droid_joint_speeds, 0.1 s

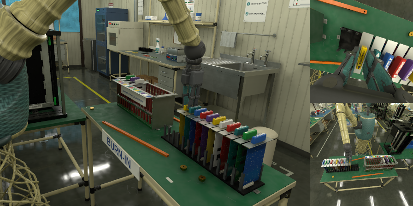R joints 144 26 -4 101 -28 -42 13, 724 -456 209, 0 -1 -100, -18 -98 1, 22. Torso joints 670. Base. Camera -84 -1080 538, 65 69 -32, 73 -68 4

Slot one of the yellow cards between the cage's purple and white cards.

[-0.02, 0.00, -0.01, 0.01, 0.00, 0.03, 0.00, 0.81, 0.001, 0.000, 0.000, 0.00]
